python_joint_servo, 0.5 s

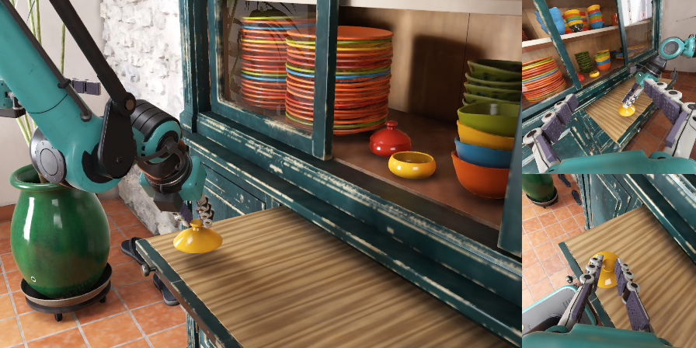R joints -25 12 148 18 52 152, 460 97 86, 45 49 -75, 73 -68 0, 24. L joints 65 -4 146 86 105 88, 336 254 275, 77 -64 -7, -64 -77 -1, 116. Torso joints 87. Camera 130 -671 457, 48 81 -34, 86 -51 0
right.servo_j([-0.444, 0.218, 2.588, 0.320, 0.907, 2.651])
right.gripper.move(0.024)
left.servo_j([1.143, -0.069, 2.542, 1.499, 1.832, 1.541])
left.gripper.move(0.116)
torso.move(0.087)

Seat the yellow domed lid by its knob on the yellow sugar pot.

right.servo_j([-0.301, 0.194, 2.285, 0.308, 0.892, 2.677])
right.gripper.move(0.000)
left.servo_j([1.142, -0.071, 2.540, 1.498, 1.831, 1.541])
